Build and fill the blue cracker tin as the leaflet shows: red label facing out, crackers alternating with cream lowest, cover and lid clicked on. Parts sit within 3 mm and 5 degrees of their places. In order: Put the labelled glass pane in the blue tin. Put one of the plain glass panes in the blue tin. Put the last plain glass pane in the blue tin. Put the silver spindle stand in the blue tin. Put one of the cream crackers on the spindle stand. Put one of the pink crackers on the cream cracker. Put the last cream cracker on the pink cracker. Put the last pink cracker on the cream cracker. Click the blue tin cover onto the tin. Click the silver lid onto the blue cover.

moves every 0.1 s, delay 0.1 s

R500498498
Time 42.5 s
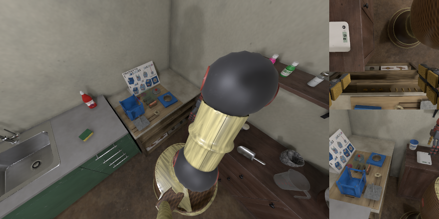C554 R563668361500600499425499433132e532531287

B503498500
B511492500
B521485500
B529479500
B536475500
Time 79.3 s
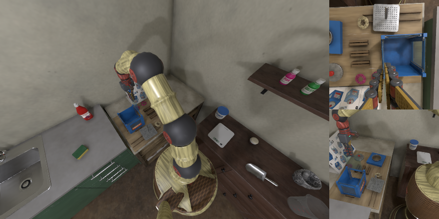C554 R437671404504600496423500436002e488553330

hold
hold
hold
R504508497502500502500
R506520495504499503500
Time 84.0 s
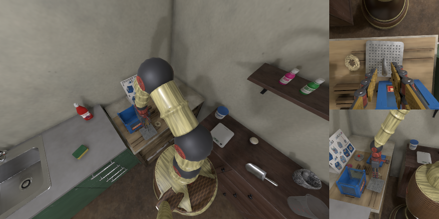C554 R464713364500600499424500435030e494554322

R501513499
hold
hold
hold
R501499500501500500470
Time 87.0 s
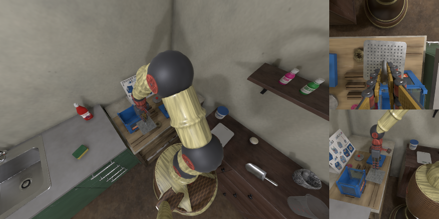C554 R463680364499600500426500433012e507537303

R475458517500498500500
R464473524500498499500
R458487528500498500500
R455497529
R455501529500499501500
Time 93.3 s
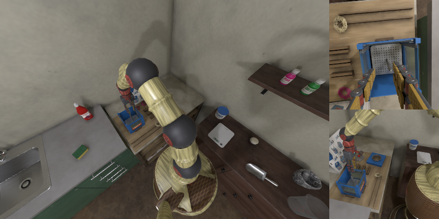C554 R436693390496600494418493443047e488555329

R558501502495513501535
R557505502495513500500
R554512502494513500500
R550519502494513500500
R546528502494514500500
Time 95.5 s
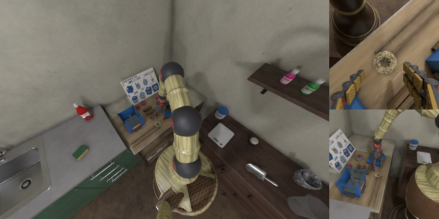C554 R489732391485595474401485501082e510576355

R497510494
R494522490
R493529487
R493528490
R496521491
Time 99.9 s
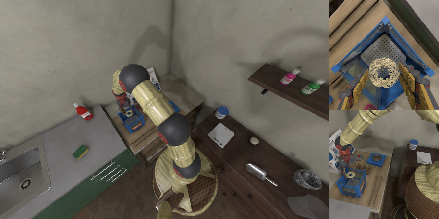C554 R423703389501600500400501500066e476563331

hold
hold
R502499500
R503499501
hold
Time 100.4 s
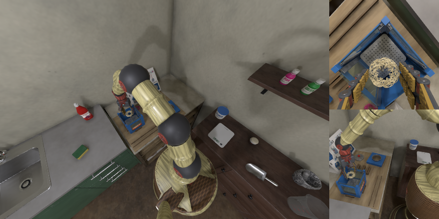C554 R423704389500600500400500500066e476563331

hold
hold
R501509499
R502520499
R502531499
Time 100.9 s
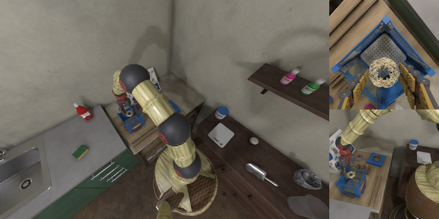C554 R423707390500600500400500500066e475566333

R501536501
R502544500
R502548500
R502545499
R501536500
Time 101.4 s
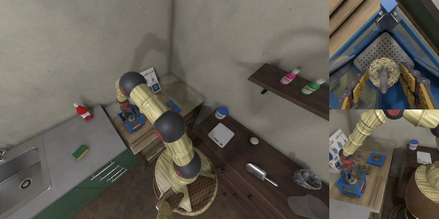C554 R423729389501600499400501500066e468580340

R502525499
R502515499
R502507499
R501502500500500500510
hold
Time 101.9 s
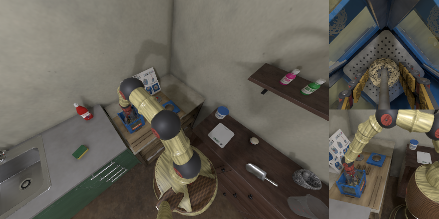C554 R424740389500600500400500500066e466587342

hold
hold
hold
hold
hold
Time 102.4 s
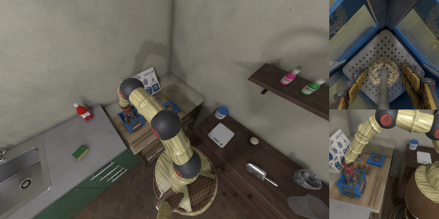C554 R424740389501600500400501500076e466587342

hold
hold
hold
R502498500
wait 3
R501487499
R501474499
R502459500
R503452499500500500500
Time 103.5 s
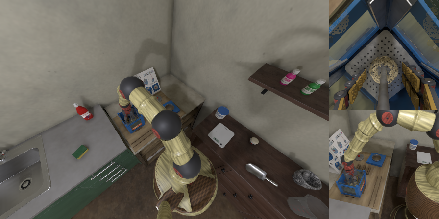C554 R424733389500600500400500500076e469580339

R502446501
R503446503500499500500
R505449512499497500500
R508454522499496500506
R511461534499494499500
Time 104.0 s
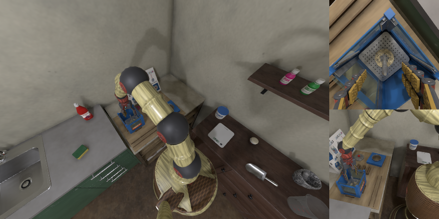C554 R425707393500600500400500497076e477565334

R513468541500493499500
R515476545500492500500
R515482546500492500500
R514488542500493500500
R512494536501494500500
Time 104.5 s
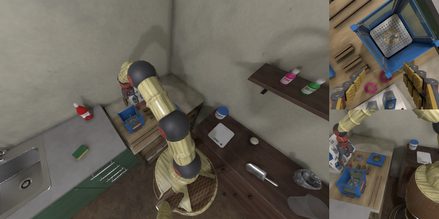C554 R431693415500600499401500483082e482567342

R511498531501494500500
R510502530501494500500
R510513533501493500500
R511525536501492500500
R511536534501492500500
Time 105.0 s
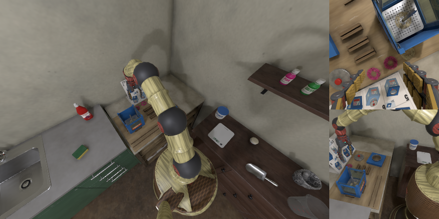C554 R436697433500600500404499471082e483578354

R509542528501492500500
R508544524501492500500
R507544523502492500500
R508544522502492500500
R507542521502492500500
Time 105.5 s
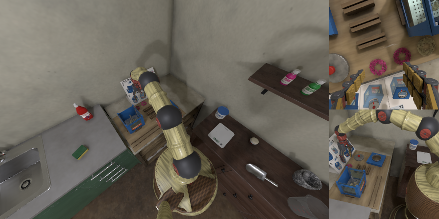C554 R441720448500600499410500457082e482601366

R505533517501494501500
R503523511501496501500
R502510504
R500501500502499500500
R500497498
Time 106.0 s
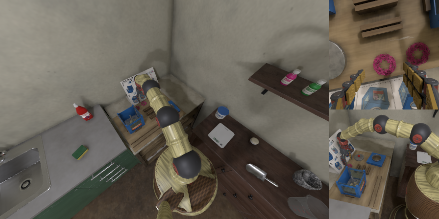C554 R443734454500600500413499450082e483612369

hold
hold
hold
R499498498
R498498497
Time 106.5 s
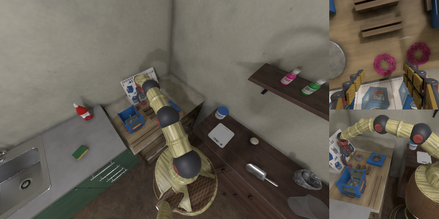C554 R443734455500600500414500450082e483613370

hold
R500498498
hold
hold
R500510499
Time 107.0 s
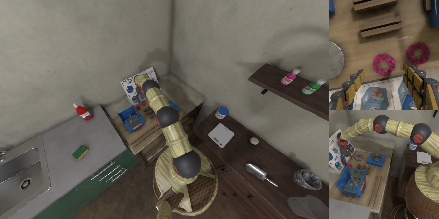C554 R443734455500600501414500450082e482613370

R500522500
R500531499
R500529500
R500522498
R500511498
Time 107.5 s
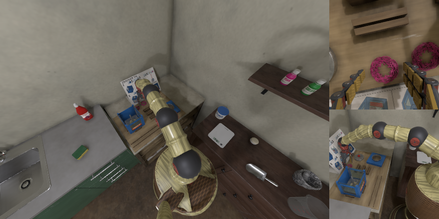C554 R443748455500600500414500450082e482624371

R500503498
hold
hold
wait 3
R501497498
R501496497
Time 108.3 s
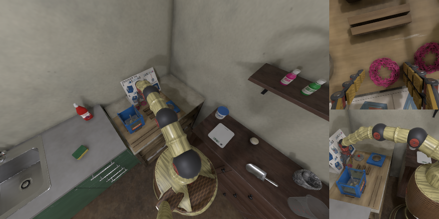C554 R443749455500600500414500450082e482625372

hold
R500498498
hold
R500498498500500500482
hold
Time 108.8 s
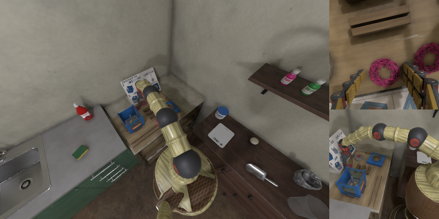C554 R443749455500600500414500450082e481625372

hold
hold
hold
hold
hold
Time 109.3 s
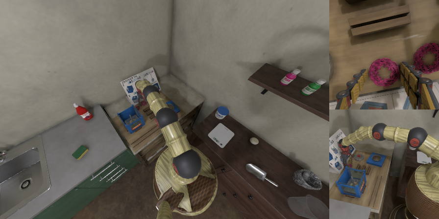C554 R443749455500600500414500450066e481625372

hold
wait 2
R500487498
R500473497
R499457494
R499450489
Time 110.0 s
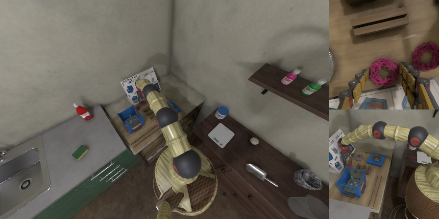C554 R443742454499600501414500450066e482616370

R497445487
R497445485
R496446483
R494448478
R492454470
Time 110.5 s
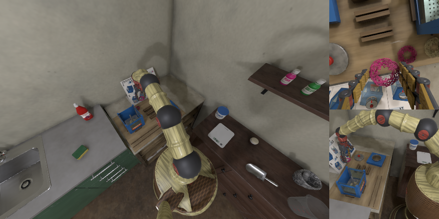C554 R441715448499600501414500450066e483592362

R490461462
R488472454
R486482449
R485491447
R485496447
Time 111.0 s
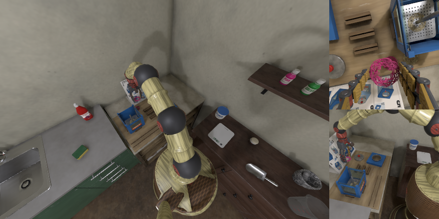C554 R434700426499600502414500450066e481572347

R485499446
R486500447
R487502448
R488505451
R490507460
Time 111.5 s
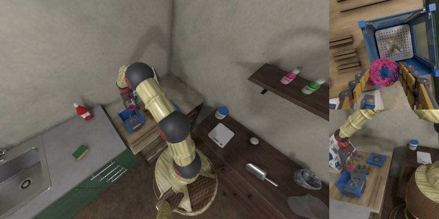C554 R426700399500600502414501450066e478563333

R493506473
R498504487
hold
R502498500
hold
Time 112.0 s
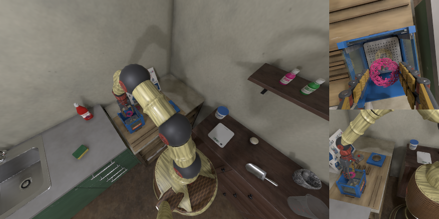C554 R424703389500600501414500450066e477563330

hold
hold
R502499500
hold
hold
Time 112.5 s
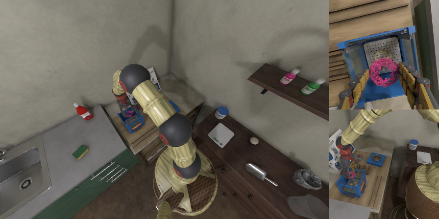C554 R424703389500600501414500450066e477563330

hold
R502508501
R503519502
R503530501
R501536501
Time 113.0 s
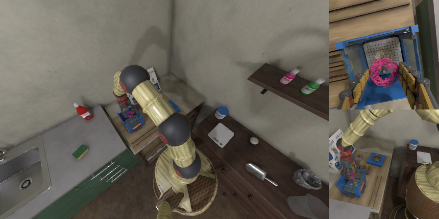C554 R424709390500600500414500450066e474567333

R501544499
R501547499
R502543500
R502535500
R502524500
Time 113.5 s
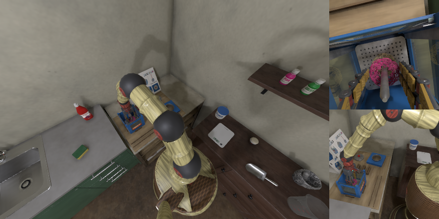C554 R424732390500600500414500450066e469582340

R501514500
R501506499
R501502499500500501510
hold
R502499500500500500500
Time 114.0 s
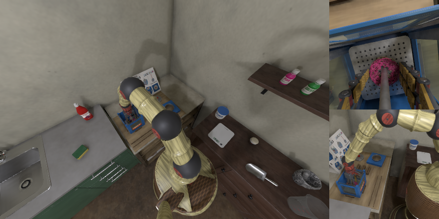C554 R424739389499600500414500450066e467585341

hold
hold
hold
hold
hold
R501487500
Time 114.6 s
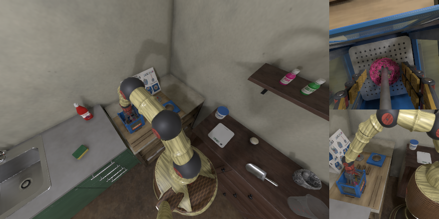C554 R424739390500600500414500450076e467585341

R501475500
R501460500
R502451499
R501445500
R501446501
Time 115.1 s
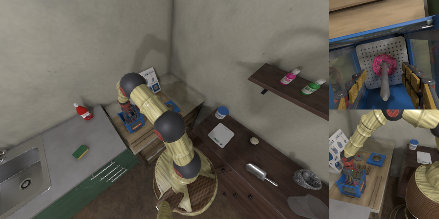C554 R424721389499600501414500450076e473571335

R498452508
R494459516499499499506
R492471520499498499500
R490482521499498499500
R487487528499498499500
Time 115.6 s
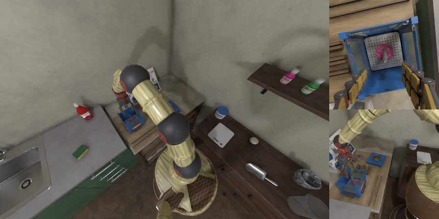C554 R421701396500600500415500448079e475566334

R482488538499497500500
R479494544499496500500
R479502544499496500500
R483516538500496499500
R488529529500496500500
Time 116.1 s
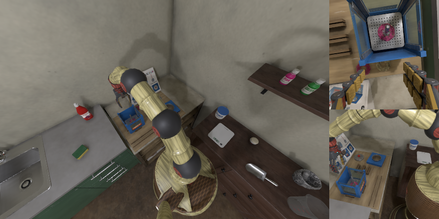C554 R410699417502600497418500443082e468583347

R494541515500496500500
R498548505500496500500
R501551500501496500500
R501548499501497500500
R501538498500498500500
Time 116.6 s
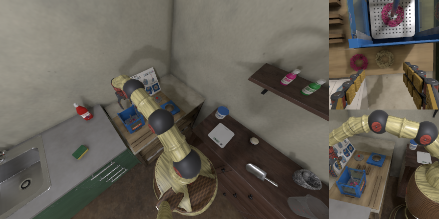C554 R408723423504600496422500437082e463603354

R501527498500498501500
R501513499
R502503499
hold
R502498499500500500500
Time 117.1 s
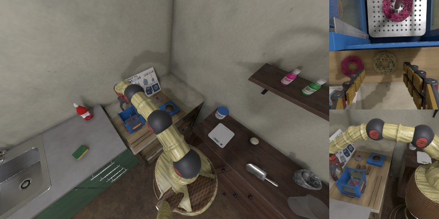C554 R408733423503600496424500436082e462608355

hold
hold
R502511498502500501500
R502523496503500502500
R503531495503500502500
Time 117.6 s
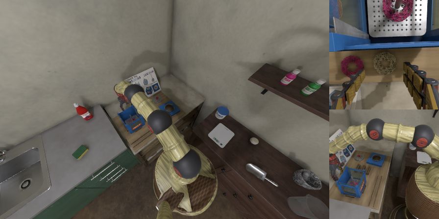C554 R408737422503600497424500436082e462610355

R501529497502500502500
R502522498
R502513499501500501500
R501504500
hold
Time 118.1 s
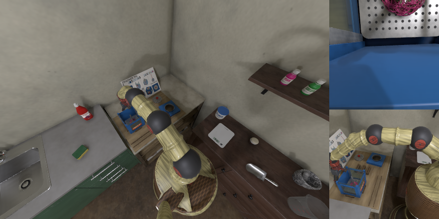C554 R408749421501600500424500436082e461615355

hold
R501498499500500500483
hold
hold
hold
hold
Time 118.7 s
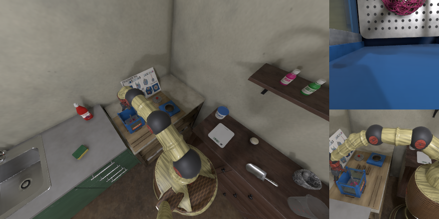C554 R408750421501600500424500436082e461616355

hold
hold
R502499500
hold
hold
hold
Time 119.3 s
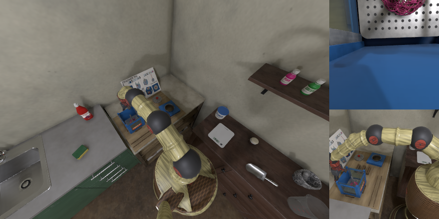C554 R408749422500600500424500436067e461616356

R502487499
R502473499
R501456500
R502447499
R501442499
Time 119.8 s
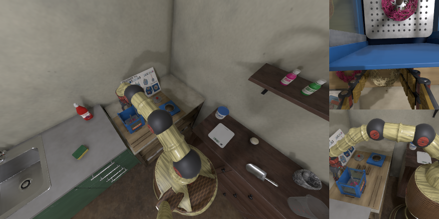C554 R408734421500600501424500436067e463603353

R501442499
R501443499
R502444497
R508451486
R514461474
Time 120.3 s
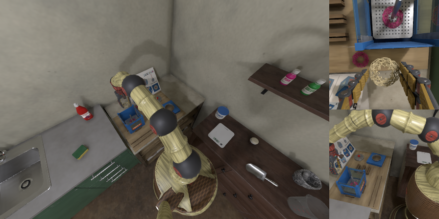C554 R409706419500600501424500436067e468584346

R520477461
R524490454
R526501451
R524505454
R520508463
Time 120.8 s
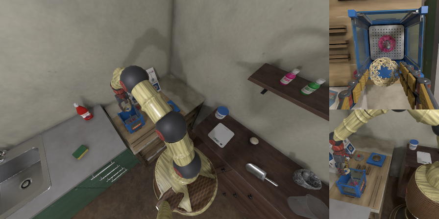C554 R420701397500600501424501436067e475566334

R514507474
R508503487
hold
hold
R502499500
